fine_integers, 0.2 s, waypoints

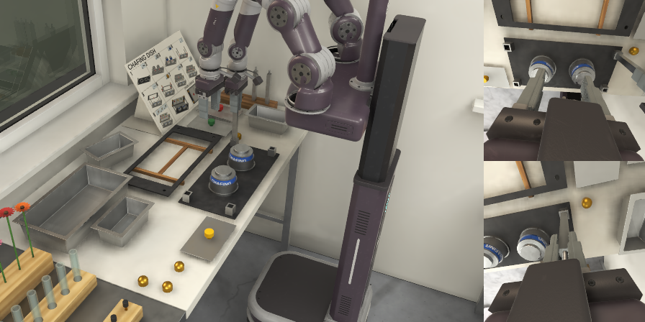R 387 -66 948, 0 0 -100, 0 -100 0, 16. L 402 118 1021, 1 0 -100, -11 -99 0, 60. Base. Camera -277 1519 1861, 31 -77 -55, -92 -39 4
38710,-6642,94781,31402,13,-6,1566,40181,11772,102122,-31358,1705,-96,6000,0,0,0

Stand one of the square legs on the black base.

38710,-6642,93781,31378,135,30,886,40162,11732,102139,-31349,1706,-92,6000,9,-7,-4
